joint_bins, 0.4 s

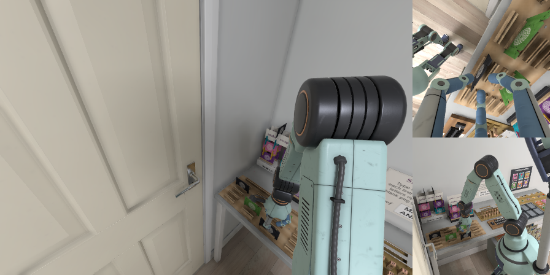R joints 47 20 132 11 21 25, 228 -272 85, 1 -5 -100, 15 -99 5, 31, tips 0 -24 146, 20 12 147, -20 11 146. Torso joints 279. Base. Camera 47 162 744, 70 -45 -55, -54 -84 0

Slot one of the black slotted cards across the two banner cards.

127 131 127 129 126 127 45 128 131 128 124 126 128 131 126 128 128 128 128 128
